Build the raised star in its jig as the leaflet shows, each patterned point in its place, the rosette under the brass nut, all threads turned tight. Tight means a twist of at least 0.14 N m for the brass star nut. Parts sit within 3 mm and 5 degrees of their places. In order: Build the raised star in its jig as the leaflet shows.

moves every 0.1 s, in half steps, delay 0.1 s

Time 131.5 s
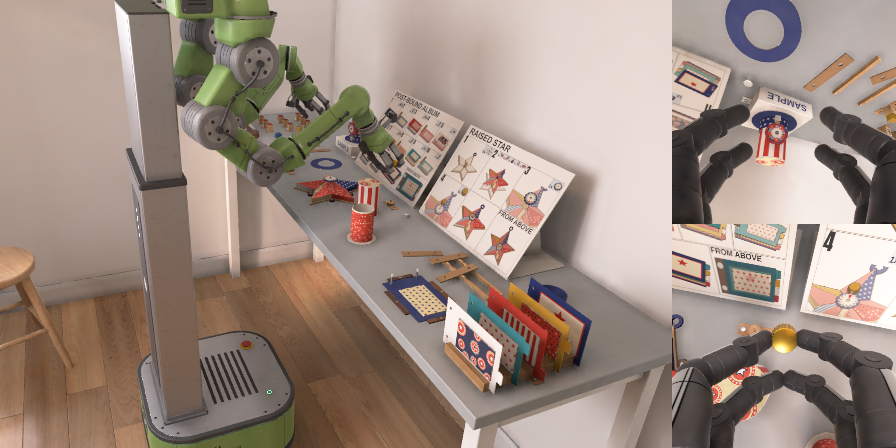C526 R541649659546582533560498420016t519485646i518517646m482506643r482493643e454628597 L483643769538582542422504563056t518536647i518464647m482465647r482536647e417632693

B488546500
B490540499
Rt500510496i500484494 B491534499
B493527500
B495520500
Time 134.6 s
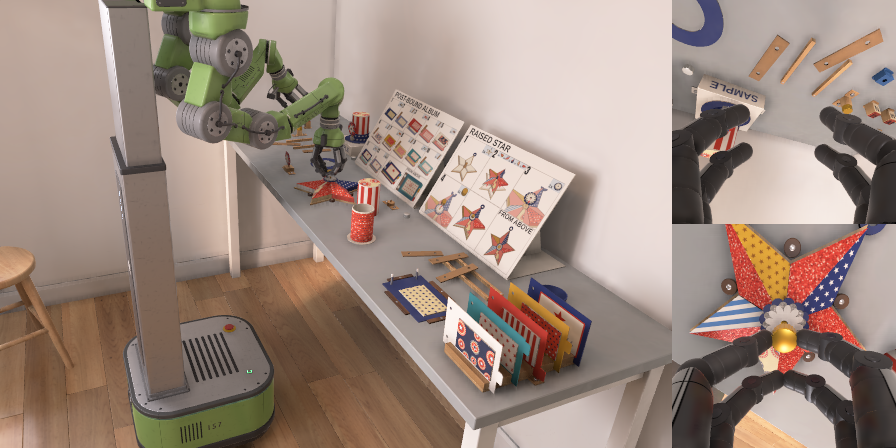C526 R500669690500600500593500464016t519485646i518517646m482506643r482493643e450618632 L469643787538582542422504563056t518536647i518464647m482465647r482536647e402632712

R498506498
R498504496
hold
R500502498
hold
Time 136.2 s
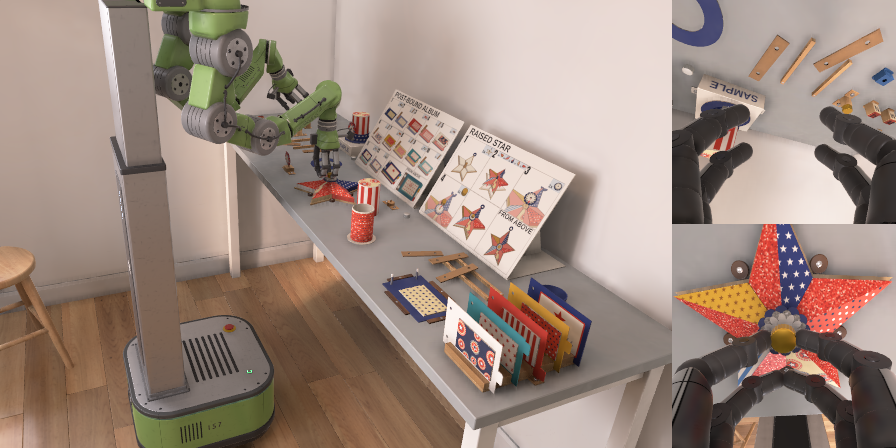C526 R498672694500600500527500404016t518484646i518516646m482506643r482493643e451623634 L469643787538582542422504563056t518536647i518464647m482465647r482536647e402632712

R503500514500612502500
R507500514500612502500
R511500511500614500500
R513500509500614500500
R514500505500614500500
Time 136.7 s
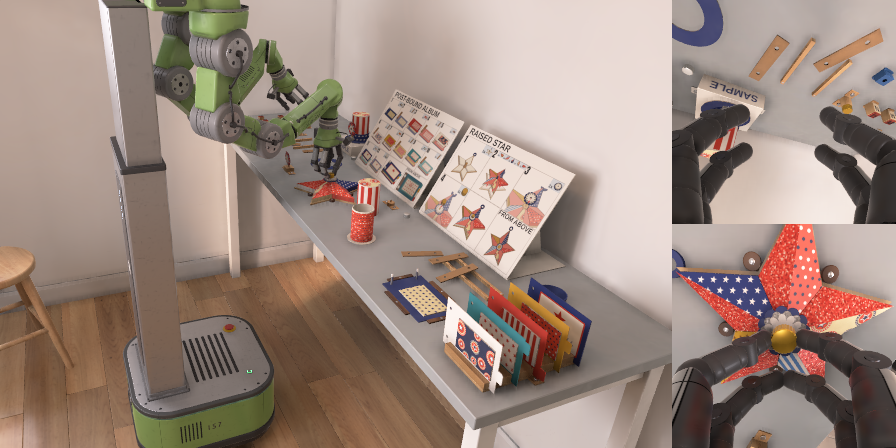C526 R499672698500600500431500428016t518484646i518516646m482506643r482493643e454627638 L469643787538582542422504563056t518536647i518464647m482465647r482536647e402632712

R516500501500612500500
R518500499500612500500
R518500495500614500500
R515500491500614500500
R513500489500612500500
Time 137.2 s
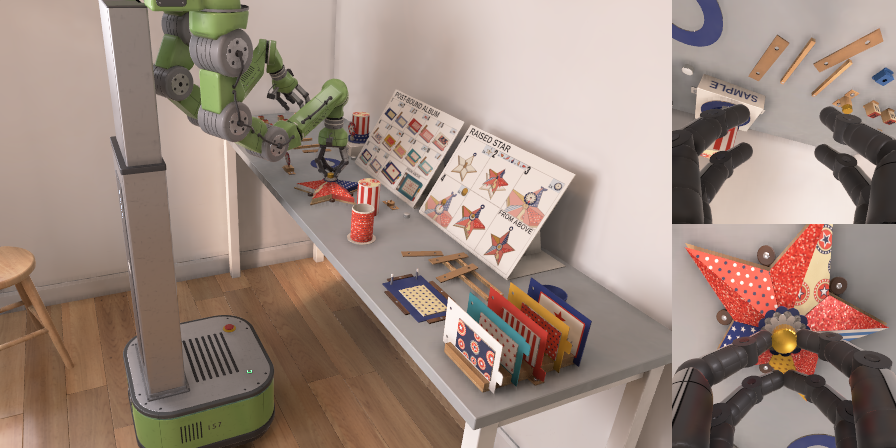C526 R504672699500600500403500524016t518485646i518517646m482506643r482493643e457630641 L469643787538582542422504563056t518536647i518464647m482465647r482536647e402632712

R511500485500612500500
R509500483500612500500
R507500481500614500500
R502500480500614500500
R498500480500612500500e495506490
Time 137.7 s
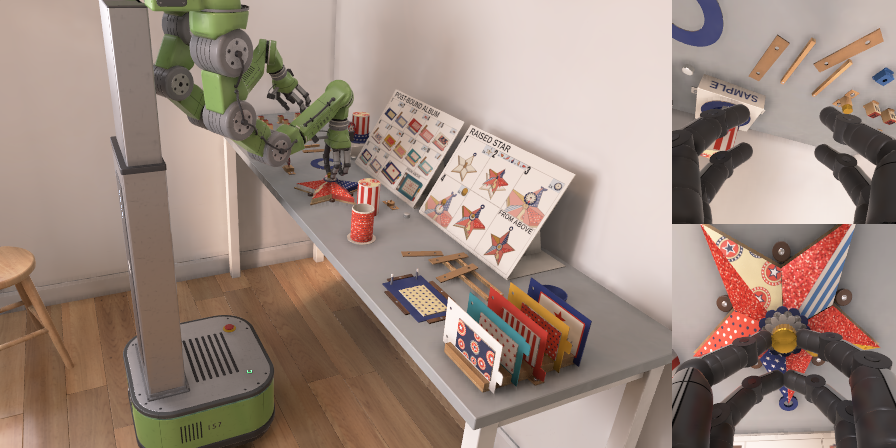C526 R507672695500600500481500598016t518485646i518517646m482506643r482493643e458634640 L469643787538582542422504563056t518536647i518464647m482465647r482536647e401632712

R495500480500612500500
R491500483500612500500
R489500485500612500500
R487500487500612502500
R485500489500604502500
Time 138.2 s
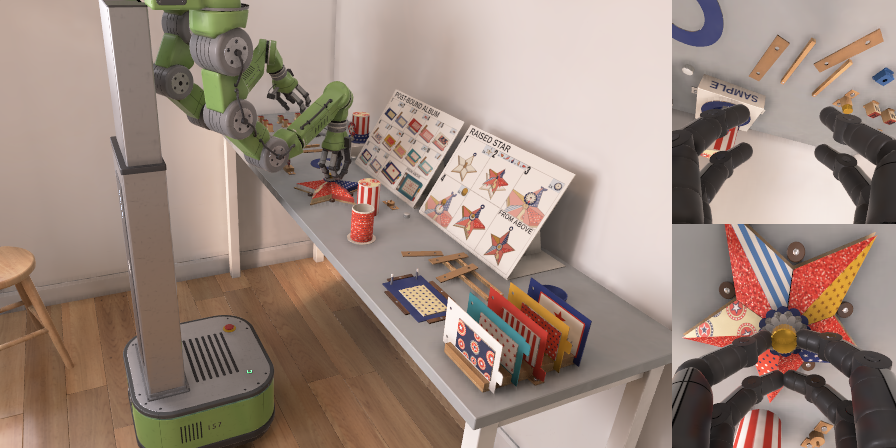C526 R505672691500600500568499573016t518485646i518517646m482506643r482493643e457637638 L469643787538582542422504563056t518536647i518464647m482465647r482536647e401632711

R487500493500590500500
R490500497498560500500
R494500498500532500500
R498500498500514500500
hold
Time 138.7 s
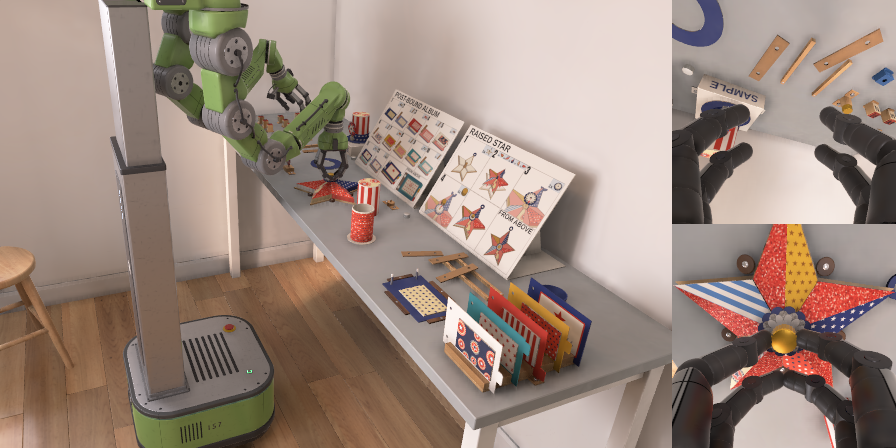C526 R503672690500600501599500513016t518484646i518516646m482506643r482493643e455638636 L469643787538582542422504563056t518536647i518464647m482465647r482536647e401632712

hold
R500498498500498500500t500508497i499488495r500503498
R502494496t500503499i500496498m500499499r500501499
R502494498500492500500t500499500i500501500m500501500r500499500
R504496498500480500500t500499500i500501500m500502500r500499500
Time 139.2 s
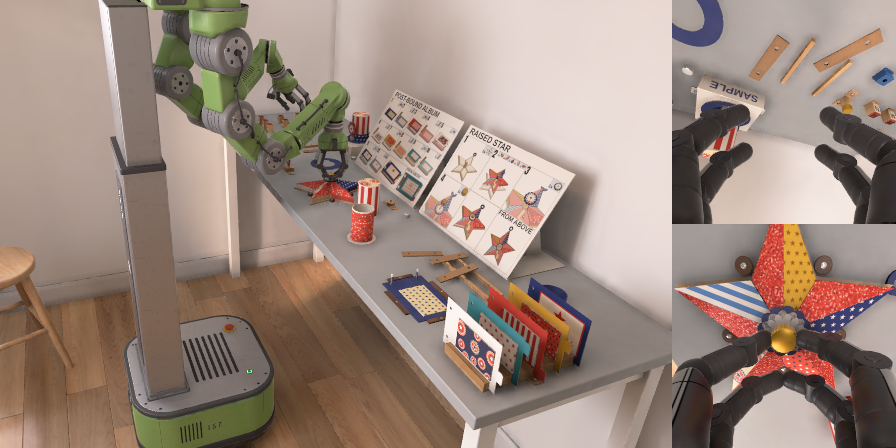C526 R503672690500600500599500513017t518484647i518517646m482506642r482493642e455637636 L469643787538582542422504563056t518536647i518464647m482465647r482536647e401632712

R506498500500452500500t500498500i500502500m500502500r500498500
R510496501500424498500t500498500i500502500m500503500r500498500
R512498505502404500500t500497499i500503500m500503500r500497500
R513498509502392500500t500499500m500503501r500496501
R509498513502388500500t500499500i500501500m500508502r500493502
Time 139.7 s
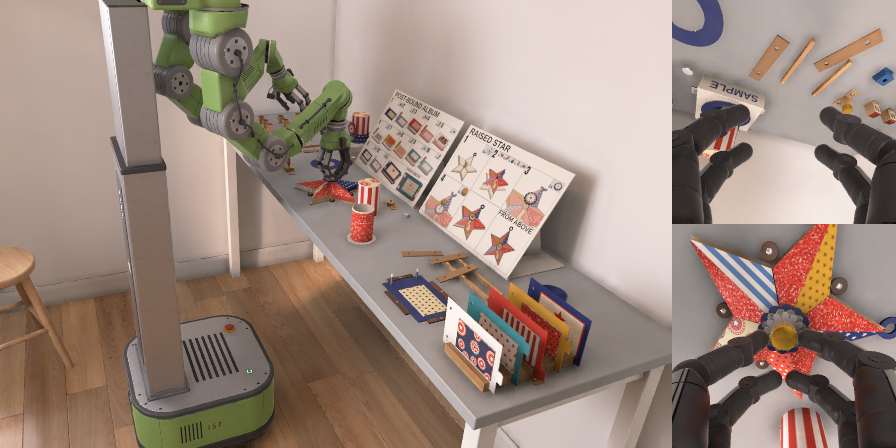C526 R505672691500600500579500561024t518480647i518520646m482509643r482490643e456635637 L469643787538582542422504563056t518536647i518464647m482465647r482536647e401632712

R505500516500386500500m500509503r500492503
R503498516500386498500m500508503r500493503
R499498516502386498500m500505502
R495498514502388500500m500503501r500497501
R493498515500386500500
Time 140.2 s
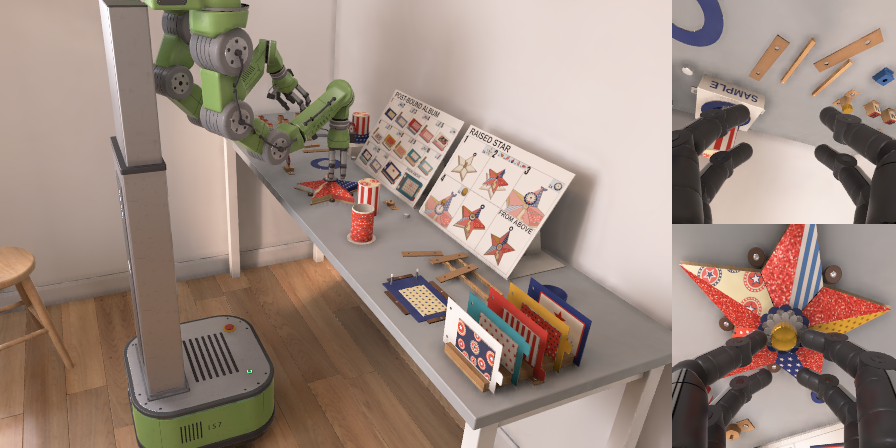C526 R507672696500600500477500597026t518479647i518521646m482519646r482481646e458630640 L469643787538582542422504563056t518536647i518464647m482465647r482536647e401632712

R489498513500386500500
R485498511502386500500
R483498507502386500500m500501500
R482498503502388498500
R482500499500388498500
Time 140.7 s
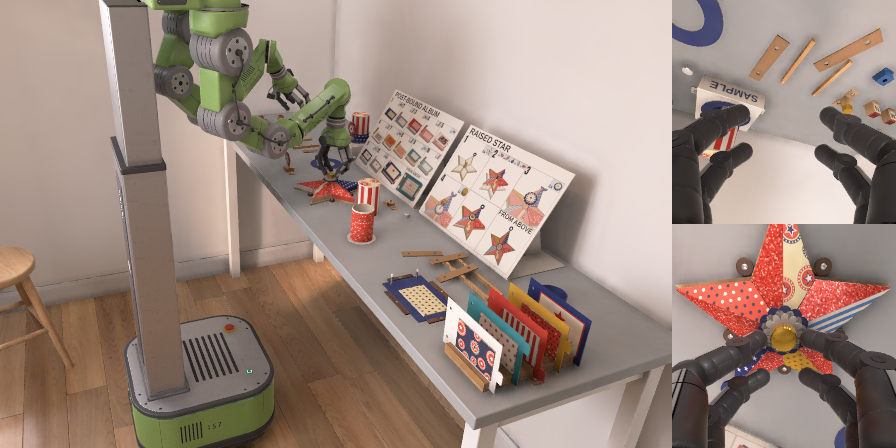C526 R504671699499600500408499538026t518479647i518521646m482520646r482479646e457627641 L469643787538582542422504563056t518536647i518464647m482465647r482536647e401632712

R480500498500386500500
R481498493500386500500
R483498489500386500500
R485500487500386500500
R489500485502388500500
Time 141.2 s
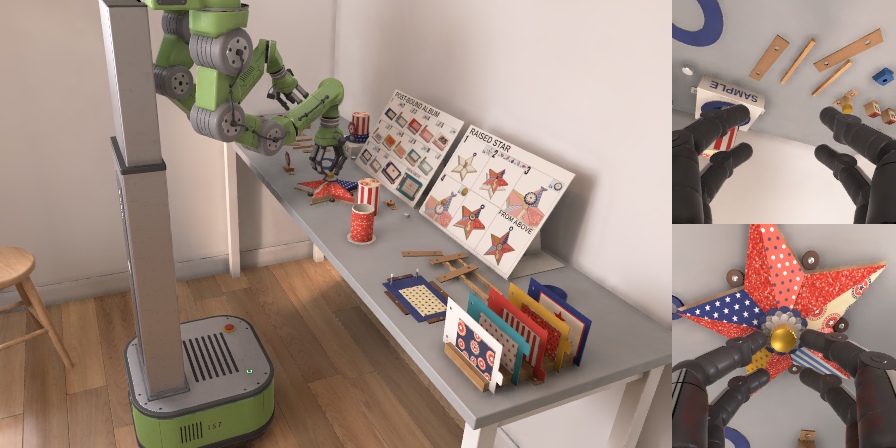C526 R499671698500600500427500431026t518479647i518521646m482521646r482479646e453624637 L469643787538582542422504563056t518536647i518464647m482465647r482536647e401632712

R491500481502388500500
R495498480500388500500
R499498482500396500500
R501498484500410500500
R501500488500440500500
